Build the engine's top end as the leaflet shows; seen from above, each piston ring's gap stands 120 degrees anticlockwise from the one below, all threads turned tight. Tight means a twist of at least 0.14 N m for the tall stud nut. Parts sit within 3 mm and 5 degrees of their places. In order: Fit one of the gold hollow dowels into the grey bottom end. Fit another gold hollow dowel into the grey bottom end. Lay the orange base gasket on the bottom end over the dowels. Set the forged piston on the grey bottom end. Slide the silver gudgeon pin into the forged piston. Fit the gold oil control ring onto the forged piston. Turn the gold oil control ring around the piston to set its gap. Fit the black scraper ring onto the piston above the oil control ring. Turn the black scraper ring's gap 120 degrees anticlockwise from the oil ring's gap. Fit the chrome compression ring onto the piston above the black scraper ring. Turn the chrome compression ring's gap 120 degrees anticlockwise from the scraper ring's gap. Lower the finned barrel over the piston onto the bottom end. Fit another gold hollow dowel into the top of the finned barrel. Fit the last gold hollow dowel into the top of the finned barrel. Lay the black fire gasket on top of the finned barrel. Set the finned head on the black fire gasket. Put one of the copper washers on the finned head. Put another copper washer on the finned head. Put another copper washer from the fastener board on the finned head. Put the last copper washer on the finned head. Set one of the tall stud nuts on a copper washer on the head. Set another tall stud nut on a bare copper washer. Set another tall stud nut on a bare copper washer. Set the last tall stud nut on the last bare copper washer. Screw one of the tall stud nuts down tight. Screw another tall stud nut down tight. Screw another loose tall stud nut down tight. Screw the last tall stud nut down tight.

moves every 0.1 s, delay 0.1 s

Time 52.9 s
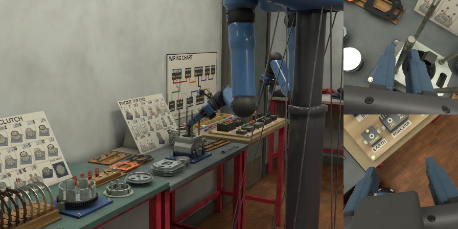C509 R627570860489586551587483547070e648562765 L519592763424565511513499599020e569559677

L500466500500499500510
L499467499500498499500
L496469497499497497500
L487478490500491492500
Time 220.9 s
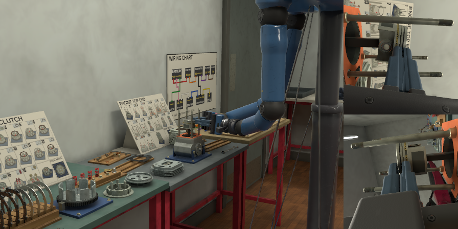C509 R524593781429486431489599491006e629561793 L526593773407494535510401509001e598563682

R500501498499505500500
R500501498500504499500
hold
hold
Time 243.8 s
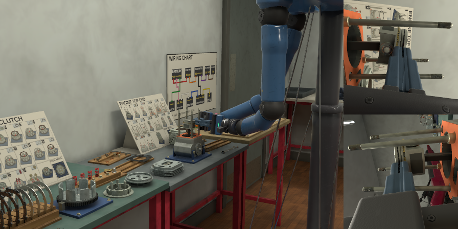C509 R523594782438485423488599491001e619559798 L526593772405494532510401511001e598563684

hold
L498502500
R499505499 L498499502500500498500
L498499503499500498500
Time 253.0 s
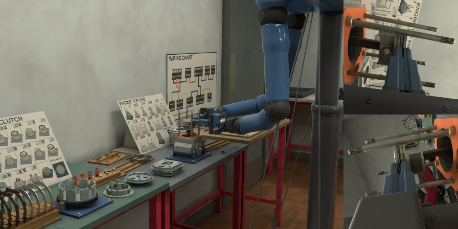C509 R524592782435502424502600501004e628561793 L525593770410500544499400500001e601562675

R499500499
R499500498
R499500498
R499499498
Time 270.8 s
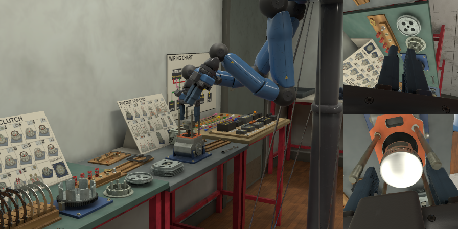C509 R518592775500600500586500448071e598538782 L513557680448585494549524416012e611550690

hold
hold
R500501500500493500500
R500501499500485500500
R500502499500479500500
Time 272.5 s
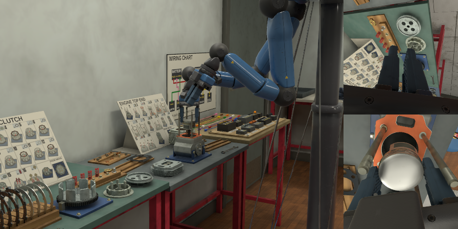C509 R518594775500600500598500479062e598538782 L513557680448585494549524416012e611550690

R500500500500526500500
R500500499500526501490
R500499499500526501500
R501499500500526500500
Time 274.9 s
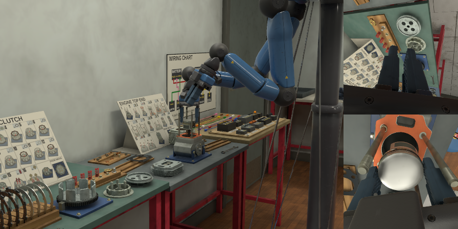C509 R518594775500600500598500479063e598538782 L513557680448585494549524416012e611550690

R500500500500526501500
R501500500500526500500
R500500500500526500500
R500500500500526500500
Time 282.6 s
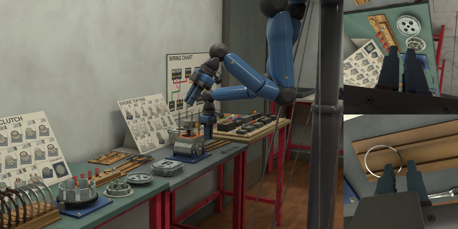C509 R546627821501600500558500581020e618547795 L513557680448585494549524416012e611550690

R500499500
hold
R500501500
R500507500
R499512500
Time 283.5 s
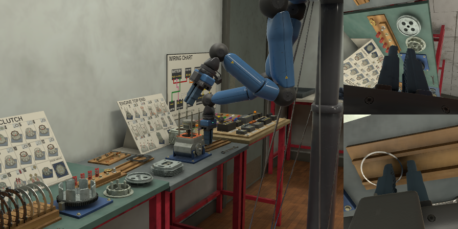C509 R546633822500600500557500582020e616546796 L513557680448585494549524416012e611550690

R500504500
R500501500
hold
R500500500500500500480
hold
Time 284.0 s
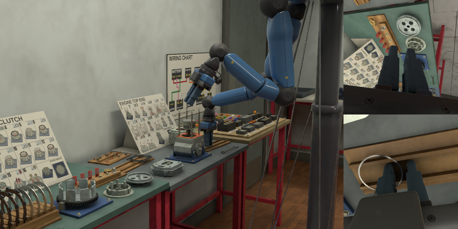C509 R545635822499600500557500582020e615546796 L513557680448585494549524416012e611550690

hold
hold
hold
hold
hold
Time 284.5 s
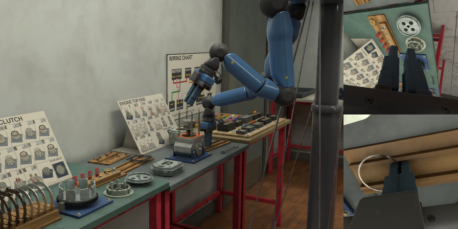C509 R545635822499600500557500582004e615546796 L513557680448585494549524416012e611550690

hold
R500491500 L494498507504502500503
R501481499 L488497516509504500500
R503473496500502500500 L490497528516506498500
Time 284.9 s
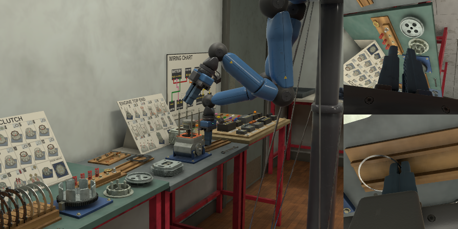C509 R545632822499600500557500582004e616546796 L511557682448586499547527416012e609550690

R505468493500503499500 L495498540522507497500
R508464488500503500500 L504502549527508494500
R511462484500504500500 L513505555531508491500
R513464483500504500500 L519507555532507488500
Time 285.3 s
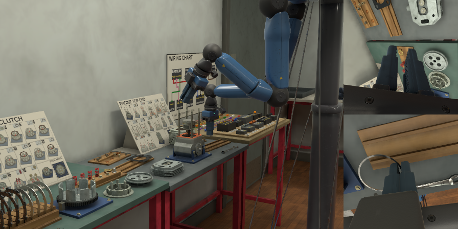C509 R548618817499600500561500580004e623548793 L510557701456583535541553426015e604550690

R512469484500503500500 L523508553531506485500
R509478487499503499500 L524509550530504482500
R505486492499503499500 L523510547529502480500
R502494496500502500500 L523511545527501477500
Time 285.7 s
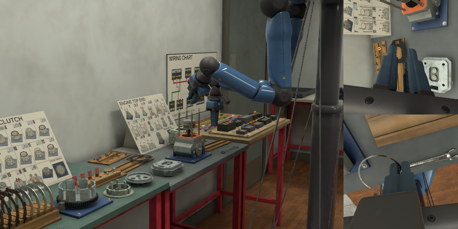C509 R553605811499600500564500576004e630550790 L520561724477565572552571452015e607550690

L523512543526501475500
R500500500 L523512540524500473500
L523513537521499471500
L521513535519499470500
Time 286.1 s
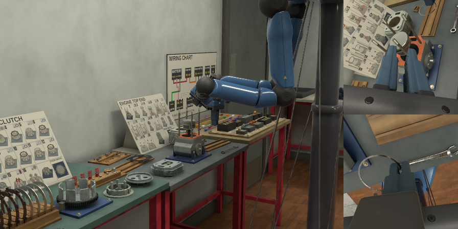C509 R553605811499600500565500576004e631550789 L529566742498538592578559478015e610550689

L519514533517498470500
L518515532515498469500
L517515530514498467500
L516516529512498466500
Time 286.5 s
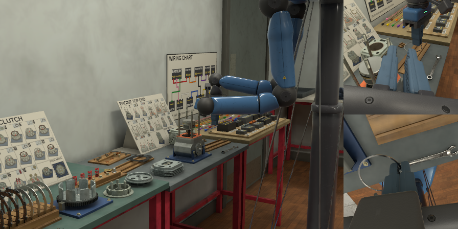C509 R553604811499600500565500576004e631550789 L537572757507512599597521491015e611550687

L515517528510498466500
L513517527508497466500
L512518525506497466500
L512519524505497466500
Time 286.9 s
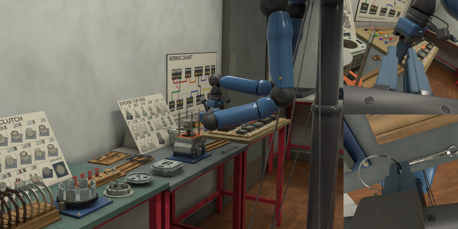C509 R553604811499600500565500576004e631550789 L543579769504493600596471494015e608550684

L511520524504497465500
L509521523503496465500
L509522523502496466500
L508522522501496466500
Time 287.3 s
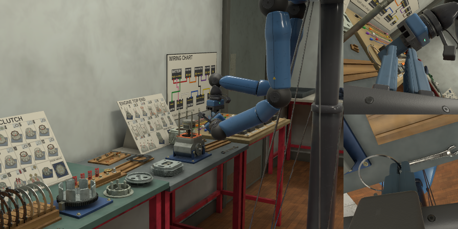C509 R553604811499600500565500576004e631550789 L547588780493487599568427495015e604550683

L507522521500496466500
L507521518499496469500
L505519515498496474500
L504515512498497480500
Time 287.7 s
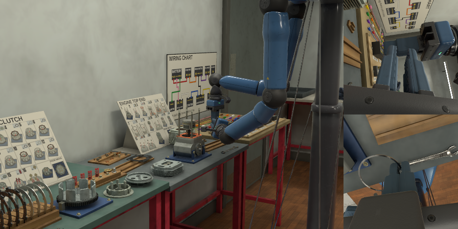C509 R553604811499600500565500576004e631550789 L550597789482492598526403497015e600551684

L503511509499497484500
L502509506499498488500
L501506506499499491500
L499503508499499495500
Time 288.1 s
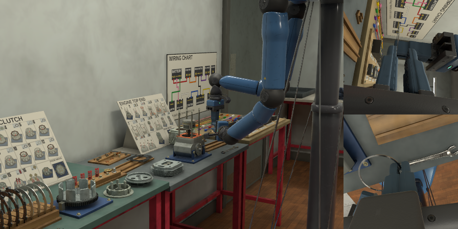C509 R553604811499600500565500576004e631550789 L551602792477498597504400499015e598551686

L499501510
L498500511
L498499510
L499499506
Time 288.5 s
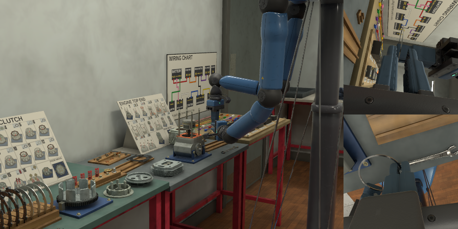C509 R553604811499600500565500576004e631550789 L550603797476500597500400499015e597551689

hold
hold
hold
L500501500
L500502501500501501485
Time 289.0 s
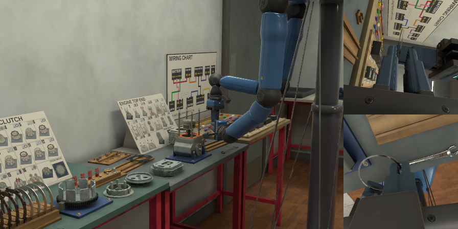C509 R553604811499600500565500576004e631550789 L550603798476500597500400500015e596551690

hold
hold
hold
hold
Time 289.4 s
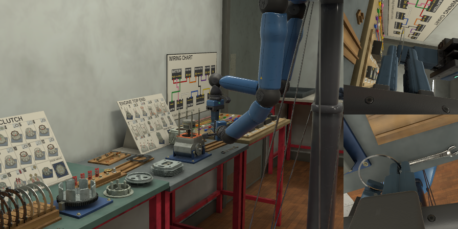C509 R553605811499600500565500576004e631550789 L550604798477499597501400500010e595551691

hold
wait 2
R500500500500500500510
R500500500500500500509
hold
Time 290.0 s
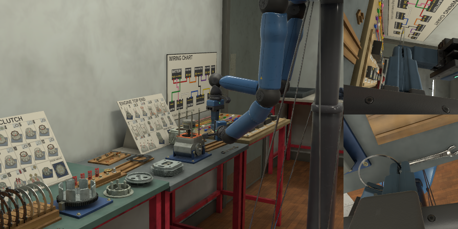C509 R553605811499600500565500576004e631550789 L550603798477499597501400500001e595551691

hold
R500496500
R500489500
R500485500
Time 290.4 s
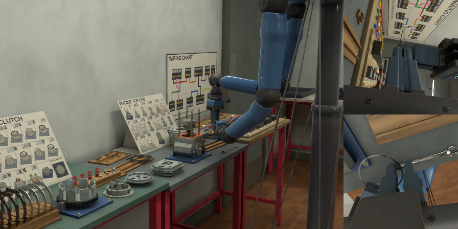C509 R553604811499600500565500576013e631550789 L550603798477499597501400500001e595551691

R501486500
R501490500
R500495500
hold
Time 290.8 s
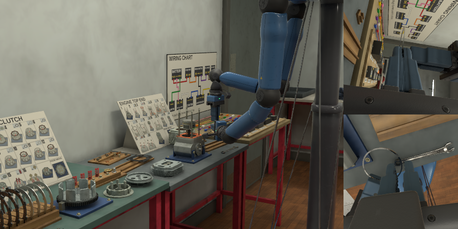C509 R553598811499600500565500576013e630550789 L550603798477499597501400500001e595551691

hold
hold
L504500492500502503500
L509501481501503508500
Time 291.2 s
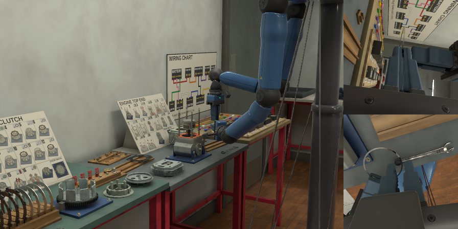C509 R553598811499600500565500576013e630550789 L550603798477499597502400500001e595551691

L513501470502505513500
L517501463503508518500
L518500461504510524500
L518498462505511527500
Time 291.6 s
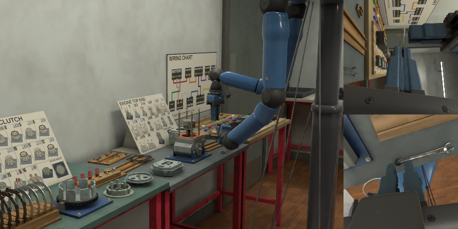C509 R553598811499600500565500576013e630550789 L556604784488492599525403496001e599551685

L516497468504512529500
L512496474504511530500
L509494480504511530500
L506493485504512530500
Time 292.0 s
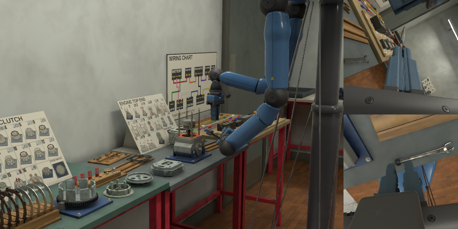C509 R553598811499600500565500576013e630550789 L563603770510486599562423483001e602550685

L504492489503511530500
L502492493503511531500
L500492496502511531500
L498491498502510530500
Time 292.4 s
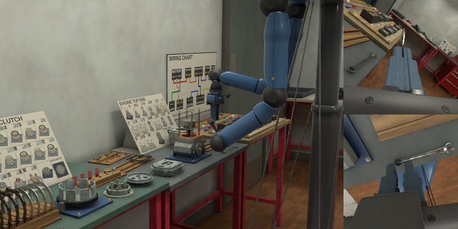C509 R553598811499600500565500576013e630550789 L565599766532493594586460468001e601551687

L497490501501510530500
L495490503500510530500
L493490505500510530500
L492489507499510530500
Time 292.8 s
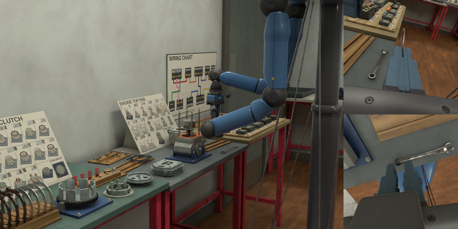C509 R553598811499600500565500576013e630550789 L563595767546511588589502454001e601551687

L490488509498510530500
L488488511497509530500
L486487513496508530500
L484486514494508530500
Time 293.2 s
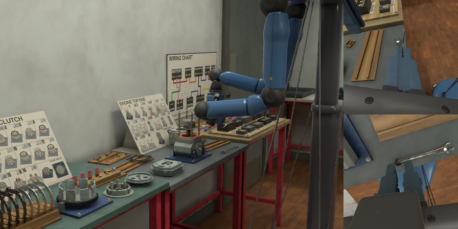C509 R553598811499600500565500576013e630550789 L558590771547537580571538441001e600551687

L483485515493508530500
L481484517492507530500
L481484517492505527500
L482484516492504524500
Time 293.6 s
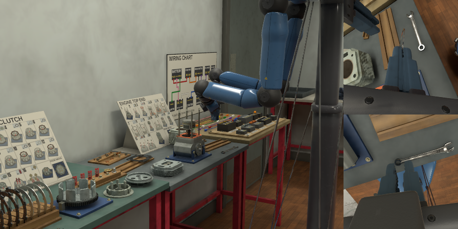C509 R553598811499600500565500576013e630550789 L550583778531565569541557428001e596551689

L485487513492503519500
L488490510493502514500
L491493508495501510500
L493494506496500508500
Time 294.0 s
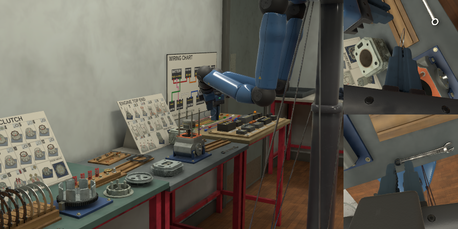C509 R553598811499600500565500576013e630550789 L543578783515579560522556420001e591550694

L496496503
hold
L500500500500500500500
hold
L500501500
R500505500e500505500 L500506500e500505500
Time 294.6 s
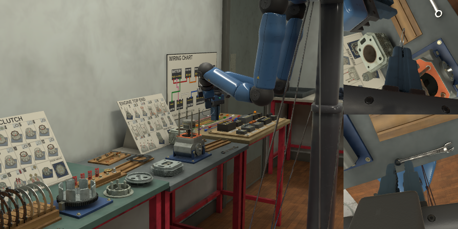C509 R553598811499600500565500576013e630550789 L542577785510581558519555419001e590550696

R500513500e500514500 L501513499e500514500
R500520500e500520500 L501519499e500520500
R500522500e500521500 L500522500e500521500
R500521500e500520500 L500521500e500520500
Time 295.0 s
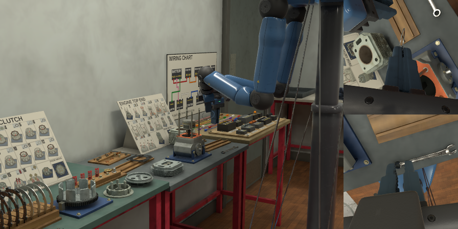C509 R553604811499600500565500576013e630555789 L542583784510581557519555419001e590555695

R500515500e500518500 L500516500e499518501
R500507500e500510500 Le499510501
hold
hold
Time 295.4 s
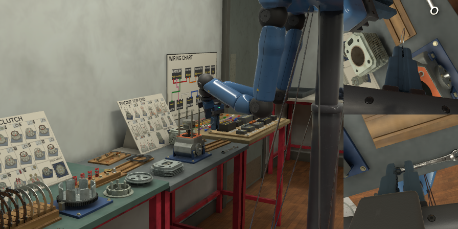C509 R553610811499600500565500576013e630562789 L542589785511581558519555419001e590563695

hold
hold
R499499497494497502500 L501492499498501504500
R497497494486494505500 L501481499496501508500
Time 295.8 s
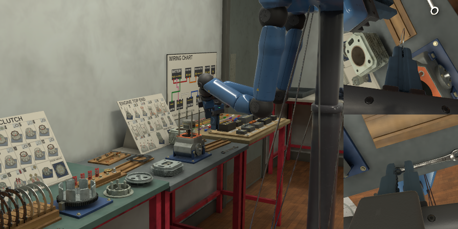C509 R553610811499600500565500576013e630562789 L542589785510581558519555419001e590562695

R495493491479492509500 L501470498494502513500
R492489488474491513500 L501462497491504518500
R489485485472492516500 L500458495488505522500
R486481482471494517500 L497459493486507525500
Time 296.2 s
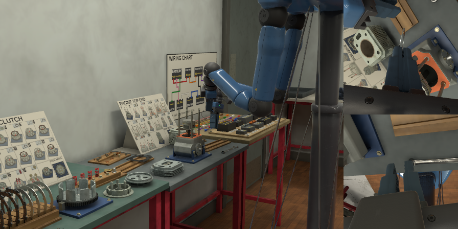C509 R551607807488595470554532578013e630562792 L542577783496587549506549413001e589562698

R483478480471497519500 L494466492485508526500
R481476480471501521500 L492473491485509526500
R479475479472504521500 L491480490484511526500
R478475479473507521500 L491485490483512526500
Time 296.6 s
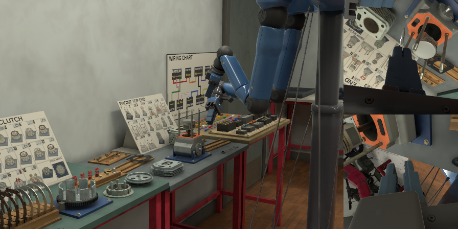C509 R543598798467566433535575556013e630562794 L540562780466588532480526406001e588561706

R479477480475510520500 L490490490483512525500
R480480483477512519500 L489495491483512525500
R483485486482512516500 L488499491483513524500
R487490489486511511500 L488502492483513523500
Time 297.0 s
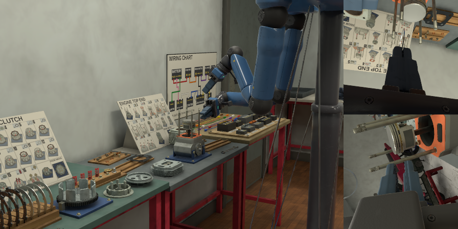C509 R534588790442523421513597519013e633562792 L536557776438576519459489410001e591561705

R490494492489508508500 L489505492482513523500
R493497495493506506500 L489508493482514523500
R496498497496503503500 L490510495482514523500
L491511496482514522500
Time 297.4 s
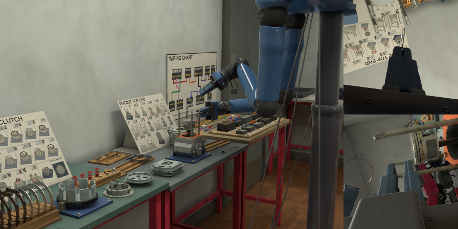C509 R529585786431501428501600501013e636563790 L531559772418555516452450428001e595563694

L491512497482514522500
L492513498482513522500
L494515499481513522500
L495515501481513522500
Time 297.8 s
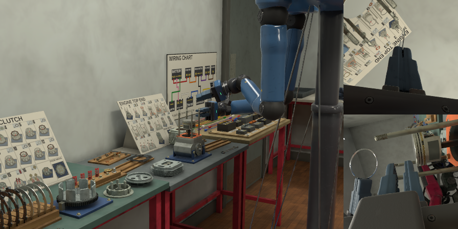C509 R529585786430500428500600500013e636563790 L527564771407530522463418457001e598563682

L496513502483512520500
L497512502486511517500
L499510502488509514500
L500508502491506511500
